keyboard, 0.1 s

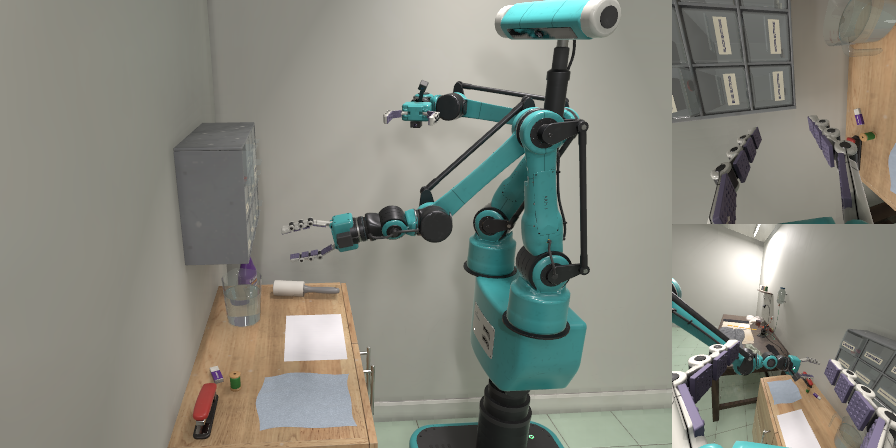R 204 219 1517, -32 7 -95, -95 1 32, 116. L -110 484 1238, -97 23 2, 23 96 16, 71. Camera 1620, 0 33 94, 100 0 0

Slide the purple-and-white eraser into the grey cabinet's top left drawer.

L> d2 f23 s6 k6 e2 l3 z4
